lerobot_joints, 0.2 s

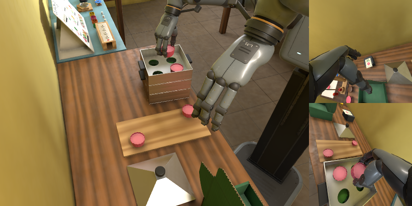R joints -49 45 54 135 82 -77 -16, 287 -510 233, -7 -2 -100, 98 19 -8, 49, tips 17 14 124, 27 80 124, 6 79 125, -14 43 56. L joints 107 34 -68 69 -105 87 -123, 601 -79 471, 0 0 -100, -100 0 0, 96, tips 17 13 122, 29 -106 123, 6 -107 125, -18 -107 121. Torso joints 716. Base. Camera 948 88 840, -48 -49 -72, -72 70 0
{"right_j1.pos": -48.6, "right_j2.pos": 45.1, "right_j3.pos": 53.8, "right_j4.pos": 134.6, "right_j5.pos": 81.7, "right_j6.pos": -76.8, "right_j7.pos": -16.0, "right_grip.pos": 51, "right_thumb_x.pos": 16.7, "right_thumb_y.pos": 14.0, "right_thumb_z.pos": 123.5, "right_index_x.pos": 26.5, "right_index_y.pos": 79.6, "right_index_z.pos": 124.5, "right_middle_x.pos": 5.6, "right_middle_y.pos": 78.7, "right_middle_z.pos": 124.5, "right_ring_x.pos": -13.5, "right_ring_y.pos": 42.6, "right_ring_z.pos": 56.1, "left_j1.pos": 107.3, "left_j2.pos": 34.2, "left_j3.pos": -67.6, "left_j4.pos": 69.1, "left_j5.pos": -105.1, "left_j6.pos": 87.0, "left_j7.pos": -122.5, "left_grip.pos": 100, "left_thumb_x.pos": 16.8, "left_thumb_y.pos": 12.7, "left_thumb_z.pos": 122.0, "left_index_x.pos": 29.1, "left_index_y.pos": -106.0, "left_index_z.pos": 123.5, "left_middle_x.pos": 5.6, "left_middle_y.pos": -106.9, "left_middle_z.pos": 124.6, "left_ring_x.pos": -18.0, "left_ring_y.pos": -107.0, "left_ring_z.pos": 121.0, "t1.pos": 715.5, "forward.pos": 0.0, "left.pos": 0.0, "turn_left.pos": 0.0}

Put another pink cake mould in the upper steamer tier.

{"right_j1.pos": -49.7, "right_j2.pos": 38.6, "right_j3.pos": 59.2, "right_j4.pos": 132.4, "right_j5.pos": 86.0, "right_j6.pos": -82.3, "right_j7.pos": -27.2, "right_grip.pos": 36, "right_thumb_x.pos": 17.5, "right_thumb_y.pos": 27.3, "right_thumb_z.pos": 122.0, "right_index_x.pos": 26.5, "right_index_y.pos": 73.4, "right_index_z.pos": 123.8, "right_middle_x.pos": 5.6, "right_middle_y.pos": 71.1, "right_middle_z.pos": 123.2, "right_ring_x.pos": -13.4, "right_ring_y.pos": 42.2, "right_ring_z.pos": 56.9, "left_j1.pos": 107.3, "left_j2.pos": 34.2, "left_j3.pos": -67.6, "left_j4.pos": 69.2, "left_j5.pos": -105.2, "left_j6.pos": 86.9, "left_j7.pos": -122.4, "left_grip.pos": 100, "left_thumb_x.pos": 16.8, "left_thumb_y.pos": 12.6, "left_thumb_z.pos": 122.0, "left_index_x.pos": 29.1, "left_index_y.pos": -106.0, "left_index_z.pos": 123.5, "left_middle_x.pos": 5.6, "left_middle_y.pos": -106.9, "left_middle_z.pos": 124.6, "left_ring_x.pos": -18.0, "left_ring_y.pos": -107.0, "left_ring_z.pos": 121.0, "t1.pos": 716.4, "forward.pos": -0.1, "left.pos": -0.1, "turn_left.pos": 0.0}
